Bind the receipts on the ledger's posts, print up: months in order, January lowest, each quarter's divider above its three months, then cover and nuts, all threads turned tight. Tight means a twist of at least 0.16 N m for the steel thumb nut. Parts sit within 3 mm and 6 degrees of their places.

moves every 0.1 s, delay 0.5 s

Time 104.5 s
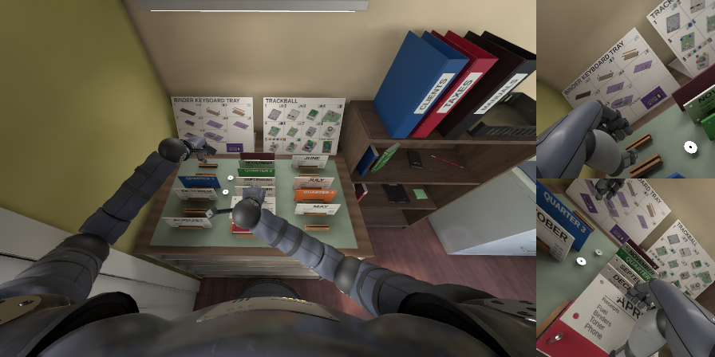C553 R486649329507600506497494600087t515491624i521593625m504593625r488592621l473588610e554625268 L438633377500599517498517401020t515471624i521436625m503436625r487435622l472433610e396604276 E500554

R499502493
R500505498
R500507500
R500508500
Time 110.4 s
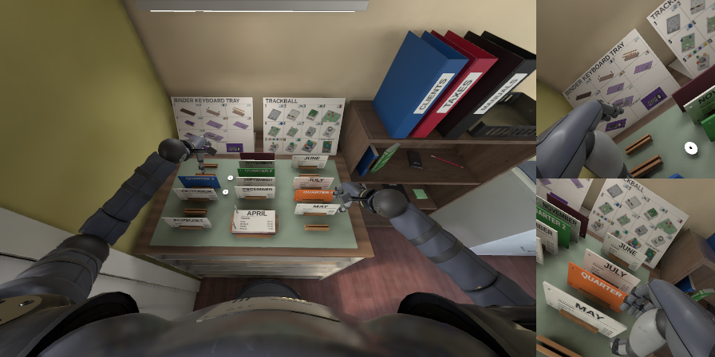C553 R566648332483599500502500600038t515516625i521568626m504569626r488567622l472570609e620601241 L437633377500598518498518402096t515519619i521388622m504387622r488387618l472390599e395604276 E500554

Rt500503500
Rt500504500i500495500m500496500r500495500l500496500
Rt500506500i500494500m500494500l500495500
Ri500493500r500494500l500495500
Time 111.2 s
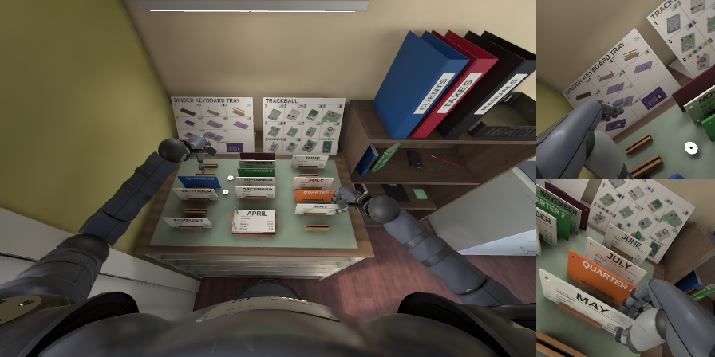C553 R567655332483598500502500600017t515530625i521562626m504563626r488563622l472565609e618603239 L438633377500598518498518402096t515519619i521388622m504387622r488387618l472390599e396604276 E500554

R500493501t500505498i500495498m500499499r500492500l500492500
R500484502t501511496i500494497m500499498l500493500
R500470503t502517493i499493497m500498498
R500459504
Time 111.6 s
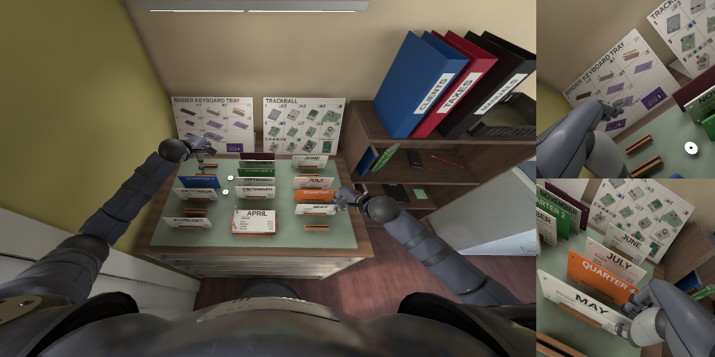C553 R567655332483598500502500600003t515537625i521554626m504555626r488556622l472559609e618603239 L438633377500598518498518402096t515519619i521388622m504387622r488387618l472390599e396604276 E500554

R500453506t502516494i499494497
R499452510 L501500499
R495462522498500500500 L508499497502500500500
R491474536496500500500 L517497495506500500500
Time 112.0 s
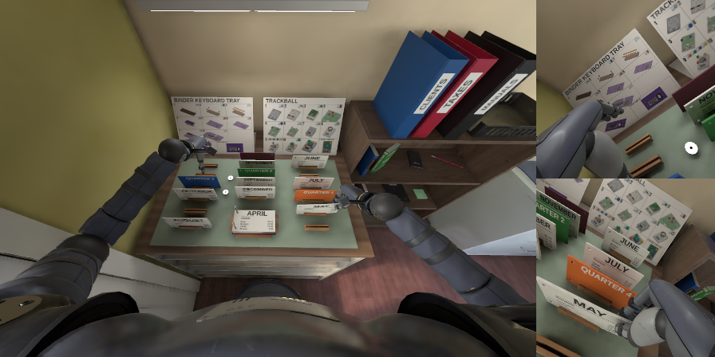C553 R567650332483599500502500600000t515537625i521550626m504553625r488548622l472550609e619602240 L438633377500598518498518402096t515519619i521388622m504387622r488387618l472390599e396604276 E500554

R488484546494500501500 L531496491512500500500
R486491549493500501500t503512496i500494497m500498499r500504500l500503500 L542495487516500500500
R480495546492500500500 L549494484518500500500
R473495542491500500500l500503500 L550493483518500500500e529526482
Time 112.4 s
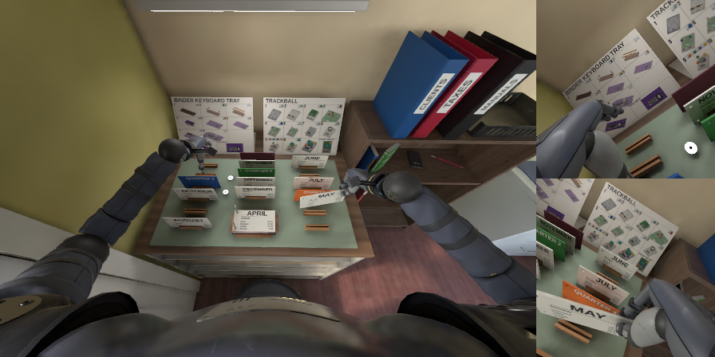C553 R567630337483599500502500600000t514537624i521550625m504554625r488547622l472549609e623597246 L438633377500598518498518402096t515519619i521388622m504387622r488387618l472390599e396604276 E500554

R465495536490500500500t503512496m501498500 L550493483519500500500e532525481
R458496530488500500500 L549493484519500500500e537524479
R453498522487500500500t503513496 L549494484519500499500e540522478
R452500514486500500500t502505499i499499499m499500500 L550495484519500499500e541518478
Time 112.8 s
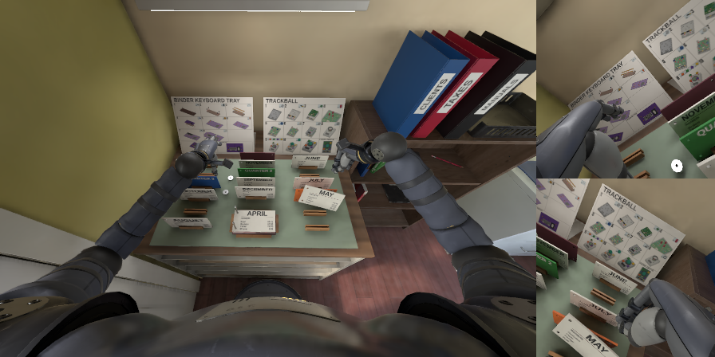C553 R561624356482598490502510599000t513541623i521548625m504551624r488549622l472551609e613600269 L453631373500593537498537407096t515519619i521388622m504387622r488387618l472390599e401611271 E500554

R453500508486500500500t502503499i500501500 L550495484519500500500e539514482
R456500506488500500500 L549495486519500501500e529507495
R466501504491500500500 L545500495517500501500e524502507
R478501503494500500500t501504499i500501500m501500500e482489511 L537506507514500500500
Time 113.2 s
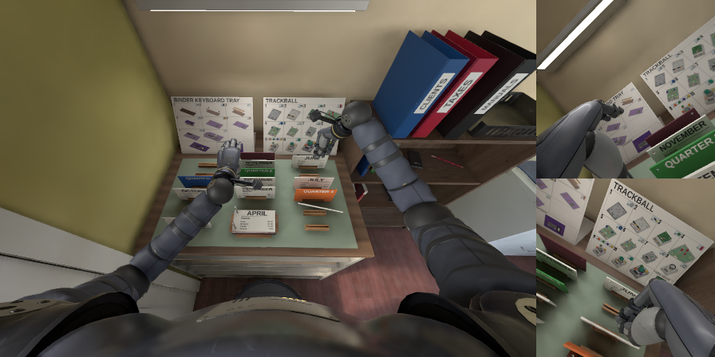C553 R544622370482594473501528596000t513541623i521548625m505551624r488551622l472553609e595598292 L475627366501579561499561421096t515519619i521388622m504387622r488387618l472390599e416622263 E500554

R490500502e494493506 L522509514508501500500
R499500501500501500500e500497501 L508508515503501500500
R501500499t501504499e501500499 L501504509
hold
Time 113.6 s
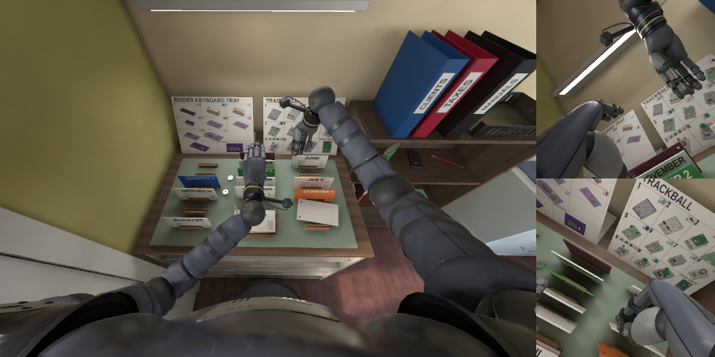C553 R524622373482587454501547588000t514540624i521548625m503551624r488551622l472553609e575591307 L497624361501559581499581441096t515519619i521388622m504387622r488387618l472390599e432628257 E500554

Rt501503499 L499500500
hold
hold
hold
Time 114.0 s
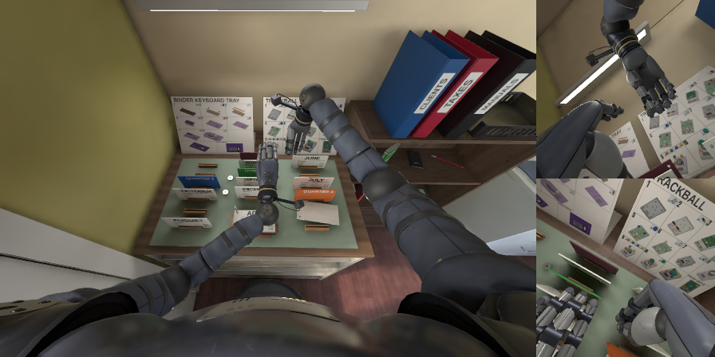C553 R520622374482585451502550587000t513540624i521548625m504551624r488551622l472553609e570588310 L505628366501550587499587450096t515519619i521388622m504387622r488387618l472390599e439627262 E500554

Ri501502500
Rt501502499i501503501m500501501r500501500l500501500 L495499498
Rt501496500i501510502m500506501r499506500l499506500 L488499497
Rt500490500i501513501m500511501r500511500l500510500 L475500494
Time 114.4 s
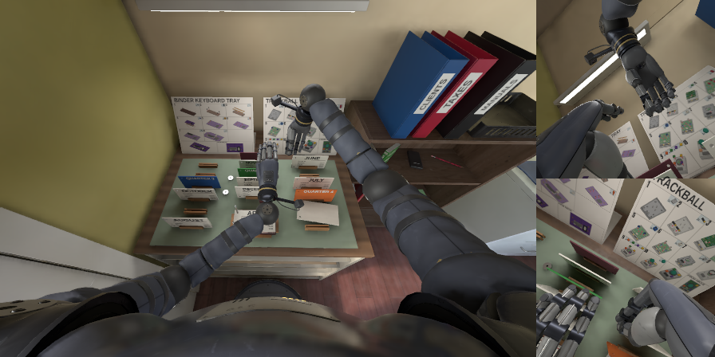C553 R521622374482585451502550587000t513540624i521548625m504551624r488551622l472553609e571589310 L505628367502550587499587450096t515519619i521388622m504387622r488387618l472390599e440627263 E500554

Rt500488500i501515500m500512500r500508499l500511500 L461501491
R503500497501500500500t500492500i500512500r500508500 L452500489
R510500493503500499500i499507499r500505500l500505500 L450499488
R523501486507500499500 L458500489
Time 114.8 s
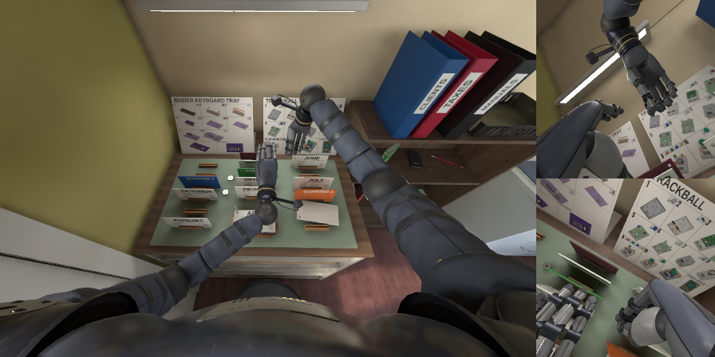C553 R521622374482585451502550587000t514540624i522549625m504551625r488552622l473553609e571589310 L503627366502550587499587450096t515519619i521388622m504387622r488387618l472390599e439627262 E500554

R536502478512501499500i499500499 L472500493
R546503472514501499500t501500500i500499500 L486499496
R549503469515501499500t501501501i500499500 L495499498
R547504468515501499500
